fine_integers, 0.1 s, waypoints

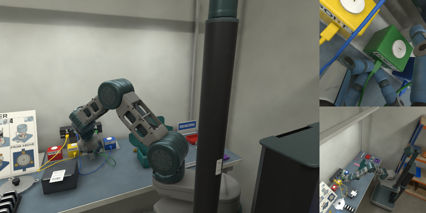R 665 312 31, 57 -17 -81, -14 -98 10, 5, tips 0 -10 155, 94 0 157, 0 14 158, -23 0 155. Base. Camera -309 400 543, 86 -44 -27, -45 -89 0
66481,31172,3105,28518,-1571,9125,517,0,-976,15512,9397,0,15730,0,1441,15819,-2279,0,15507,0,0,0

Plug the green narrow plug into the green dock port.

67285,31114,3026,28028,-1337,9172,0,0,1927,13396,9370,0,15742,100,-3675,10814,-2227,0,15487,3,0,-4
